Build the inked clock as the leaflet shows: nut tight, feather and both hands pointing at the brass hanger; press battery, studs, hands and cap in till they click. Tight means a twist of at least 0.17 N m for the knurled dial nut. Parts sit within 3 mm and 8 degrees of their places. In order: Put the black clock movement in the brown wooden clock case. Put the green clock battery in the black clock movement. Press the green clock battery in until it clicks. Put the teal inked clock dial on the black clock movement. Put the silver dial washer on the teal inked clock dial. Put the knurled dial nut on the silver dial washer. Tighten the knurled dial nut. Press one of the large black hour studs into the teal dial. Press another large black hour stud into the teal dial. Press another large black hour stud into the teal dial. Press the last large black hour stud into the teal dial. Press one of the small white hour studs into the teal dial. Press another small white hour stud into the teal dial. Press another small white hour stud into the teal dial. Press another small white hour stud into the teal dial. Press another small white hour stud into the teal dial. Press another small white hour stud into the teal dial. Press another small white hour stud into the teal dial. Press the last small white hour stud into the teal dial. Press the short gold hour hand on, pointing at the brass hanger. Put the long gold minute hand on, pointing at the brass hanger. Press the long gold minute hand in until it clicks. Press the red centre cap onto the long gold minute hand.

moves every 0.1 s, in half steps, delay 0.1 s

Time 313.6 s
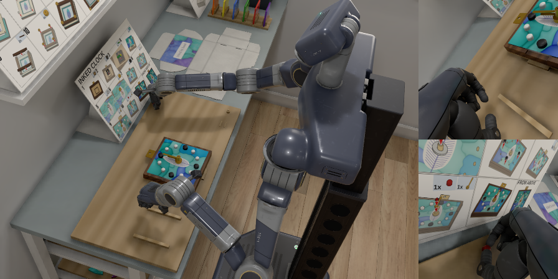C548 R466828590500600500462500593001t519534606i518556608m507544571r490540563l479540556e556775572 L480810455500600500573500432011t517471607i518435608m506456574r490460566l479461560e551784386

Rm500500497r500500497l500500498
Ri501493496m500500497l500500498
R502490499m500500497r499501497l500501498
R502474499
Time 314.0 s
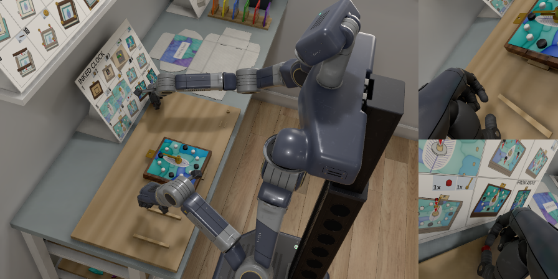C548 R466828590500600500462500593001t518534606i520556609m507544567r491540559l479540553e556775572 L480810455500600500573500432011t517471607i518435608m506456574r490460566l479461560e551784386

R503456501m500500497r500501498l500501498
R503444498
R507438485500496500500
R513436469500490500500m500501499r499501499
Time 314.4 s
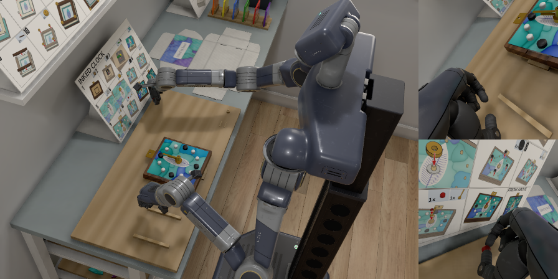C548 R467820590500600500462500593001t518534607i519556609m507544563r490541557l478541551e556773574 L480810455500600500573500432011t517471607i518435608m506456574r490460566l479461560e551784386

R520450448499482498500t500506497e512502511
R529472426499476498500t500507496i501491494r500501499e518512505
R533488411500472500500t500509496i501490494e524522496
R534496406500470500500t500510495i502489493r500501500e522524490
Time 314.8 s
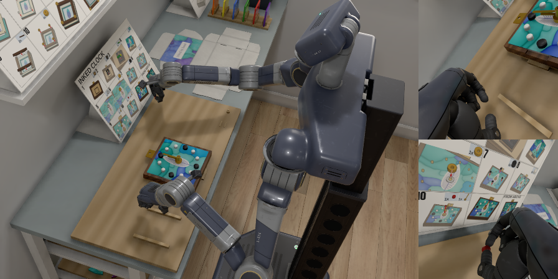C548 R471809579500600500451500587001t518534606i519556609m507545562r490542556l478542551e559774576 L480810455500600500574500432011t517471607i518435608m506456574r490460566l479461560e551784386

R536500405500470500500t501511494i503488492e518524487
R534500406500470500500t501513493i503486491e515522487
R534500406499470498500e513518486
R536500405499470498500e509514484
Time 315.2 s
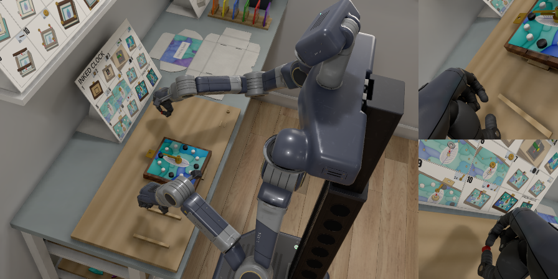C548 R478809558500600501432499573001t518534607i518555608m507545562r490543556l478542551e564780573 L480810455500600500574500432011t517471607i518435608m506456574r490460566l479461560e551784386

R536500405499470498500t501511494i503488492e504514485
R534500406499470498500t500507496i502492495r500500499e501512484
R534500406500470500500t499505497i501493496e497510482
R536498407500470500500e493508483
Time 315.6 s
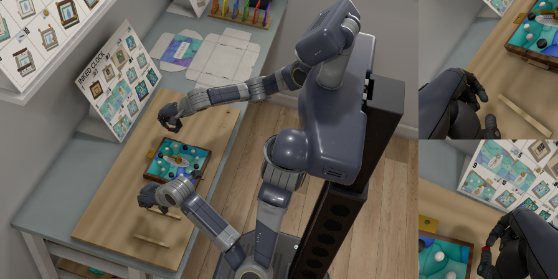C548 R486809536500600501417500556001t518534607i519555609m507545562r490543556l478542551e565783569 L480810455500600500573500432011t517471607i518435608m506456574r490460566l479461560e551784386

R533500411497472499500e490506482
R529500422497474499500e489502484
R524500440500480500500
R517502461500488500500
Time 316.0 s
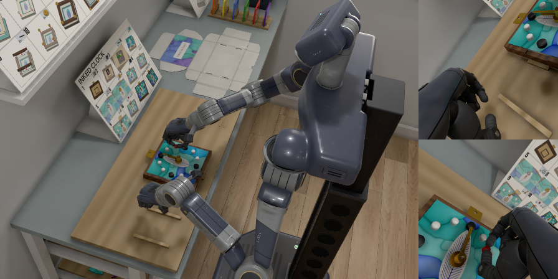C548 R493809517500600500407500536001t518534607i518555609m507545562r490543556l478541551e563784566 L480810455500600500573500432011t517471607i518435608m506456574r490460566l479461560e551784386

R510504479500494500500
hold
hold
hold
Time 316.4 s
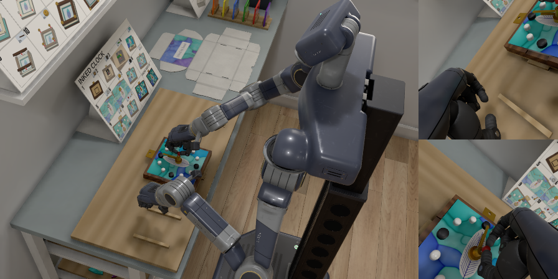C548 R495810511500600501405500531001t518534607i518555609m507545562r490543556l478541551e562785564 L480810455500600500573500432011t517471607i518435608m506456574r490460566l479461560e551784386

hold
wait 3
R501506502
R501512502
R503514501
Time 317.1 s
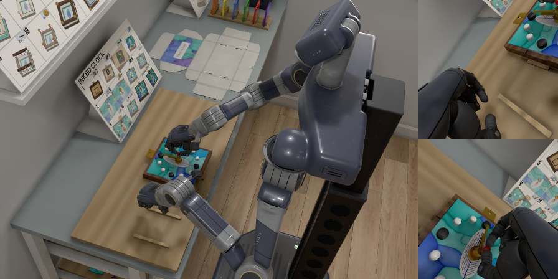C548 R494811511500600501405500531001t518534607i518555609m507545562r490543556l478541551e563785564 L480810455500600500573500432011t517471607i518435608m506456574r490460566l479461560e551784386

R503512501
hold
hold
Ri502493495
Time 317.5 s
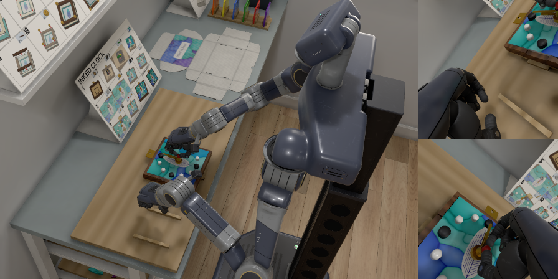C548 R495813511500600501405500531001t518534607i518555609m507545562r490543556l478541551e564786564 L480810455500600500573500432011t517471607i518435608m506456574r490460566l479461560e551784386

R503502501
R503506501t500506497i502491495
R503510501i501492495
R503512501t500507497i501491495
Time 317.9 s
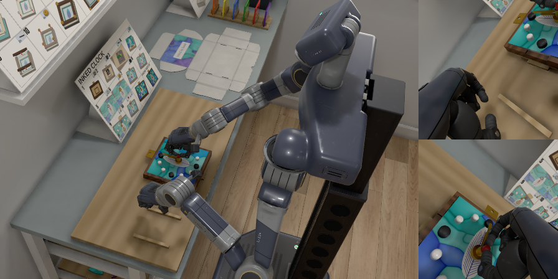C548 R495813511500600501405500531001t518534606i520556608m507545562r490543556l478541551e564786564 L480810455500600500573500432011t517471607i518435608m506456574r490460566l479461560e551784386

R503516501t500508496i501489494
R503516501t500510495i502488493
R503518501t500511495i502487493
Rt501512494i503486492
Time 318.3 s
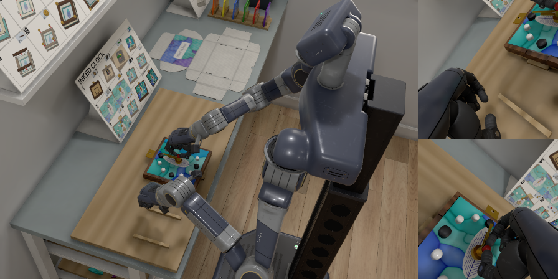C548 R494813511499600500405499531001t518534606i519556608m507545562r490543556l478541551e565786564 L480810455500600500573500432011t517471607i518435608m506456574r490460566l479461560e551784386

Rt501513494
hold
hold
R503508501t500507497i501493496 Lt499508500i499492500
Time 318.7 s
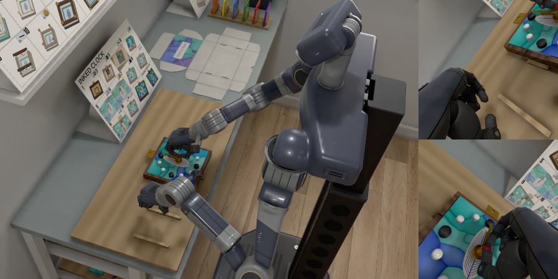C548 R494814511499600500405499531001t518534606i519556608m507545562r490543556l478541551e565786564 L480810455500600500573500432011t517471607i518435608m506456574r490460566l479461560e551784386

R503502501t499500500i500499500 Lt498514504i497483505
R503502501t500498500i500501500 Lt497516508i498485508
Rt500496501i500503500 Lt498511507i499489507
R503498501t500495501i500504500
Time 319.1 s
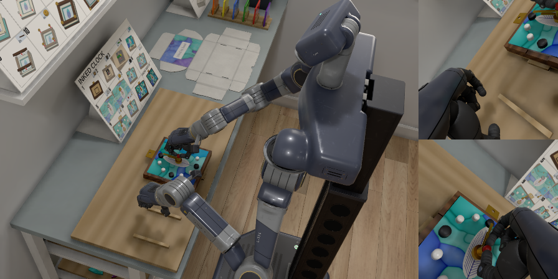C548 R494814511500600501405500531003t518533605i519557608m507545562r490543556l478541551e565786563 L480810455500600500573500432034t515486613i515419614m506456574r490460566l479461560e551784386

R503492501t499492500i499510500m500499503r500499502l500499501 Lt499503502
R503476501t498486501i498517500m500498507r500498506l500498505e487490506 Lt500501501
R502460503498498501500t497484508i497522508m499499508r500499504l500499504e480484509
R503446508500496500500t497488508i497517509m499500506r500497504l500499503e479482512 Lt501500500
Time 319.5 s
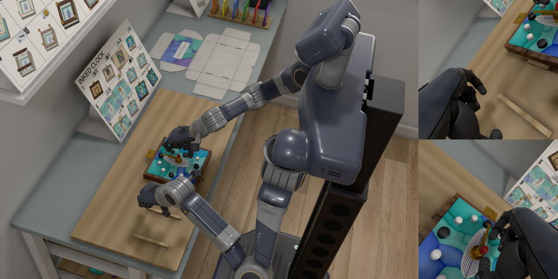C548 R495810511500600500405500531022t517520607i517571608m507543567r490541559l478540554e563786564 L480810455500600500573500432040t514491616i515416616m506456574r490460566l479461560e551784386

R509438516500490500500t498493506m500501505r500499505l501499504e485480517
R517446539500472500500t499496502i500502501m500500503l501499504
R527464567500456500500t499498501m500500502r500501503
R534480581500448500500t501499501
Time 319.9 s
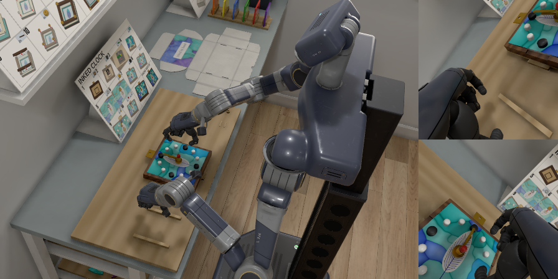C548 R497799517500600501401500515039t514510615i515584616m506543573r490540565l479539558e563782569 L480810455500600500573500432040t515491615i515416616m506456574r490460566l479461560e551784386

R536494587500444500500r500500501l500500501e604494562
R536500587500442500500
R535500585500442500500
R533500587499442498500
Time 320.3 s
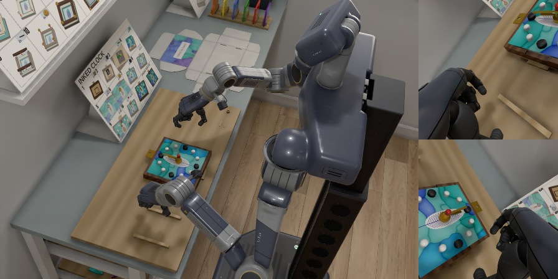C548 R504797536500600500404500473039t515510616i515584616m506543574r490540566l479539559e584781582 L480810455500600500573500432040t515491615i515416616m506456574r490460566l479461560e551784386

R533500587499444498500
R531498576500448500500
R527498564500454500500
R520500547500466500500
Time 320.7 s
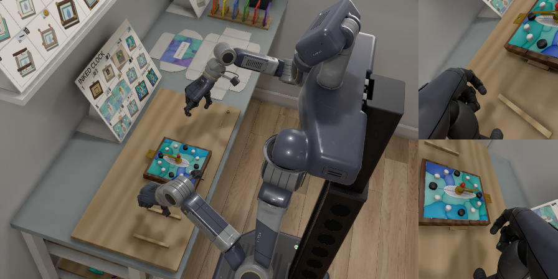C548 R511797554500600500422500437039t515510616i515584616m506543574r490540566l479539560e598775589 L480810455500600500573500432040t515491615i515416616m506456574r490460566l479461560e551784386

R514498531500478500500
R507498514
hold
R502500499
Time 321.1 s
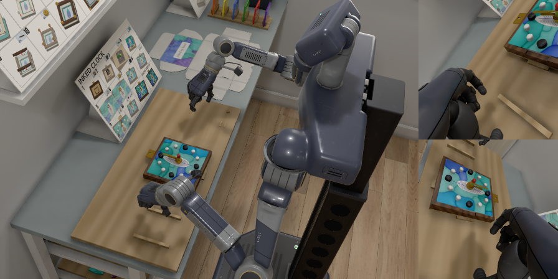C548 R513797560500600500432499427039t515510616i515584616m506543574r490540566l479539560e600773591 L480810455500600500573500432040t515491615i515416616m506456574r490460566l479461560e551784386

hold
R502500499500498500500
hold
hold
hold
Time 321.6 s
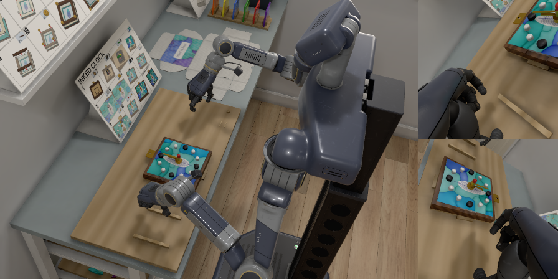C548 R513797560500600500432500426039t515510616i515584616m506543574r490540566l479539560e600773591 L480810455500600500573500432040t515491615i515416616m506456574r490460566l479461560e551784386

hold
hold
hold
hold
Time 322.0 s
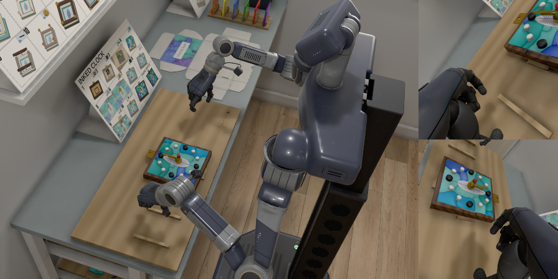C548 R513797560500600500432500426039t515510616i515584616m506543574r490540566l479539560e600773591 L480810455500600500573500432040t515491615i515416616m506456574r490460566l479461560e551784386

hold
hold
hold
hold
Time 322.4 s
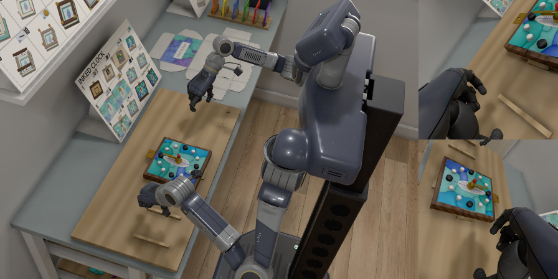C548 R513797560500600500432500426039t515510616i515584616m506543574r490540566l479539560e600773591 L480810455500600500573500432040t515491615i515416616m506456574r490460566l479461560e551784386

done
